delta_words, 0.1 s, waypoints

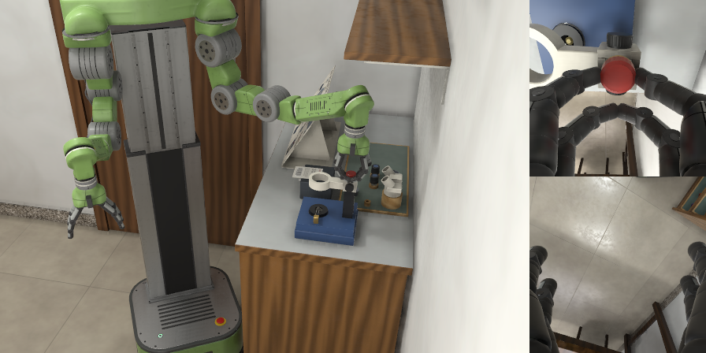R -514 1032 1335, 0 100 0, 95 0 30, 126, tips 18 -74 147, 18 74 147, -18 74 147, -18 -74 147. L 253 935 1445, 0 100 0, 98 0 -20, 24, tips 19 20 146, 18 -20 146, -18 -5 140, -18 6 140. Base. Camera 1155, -1 54 84, 100 1 0

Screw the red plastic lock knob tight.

R away 1 tipaway 0i500500500m500500500 L left 3 up 1 away 1 cw 11 close 14t500472486i500539479m500522488r500478488 B500500500
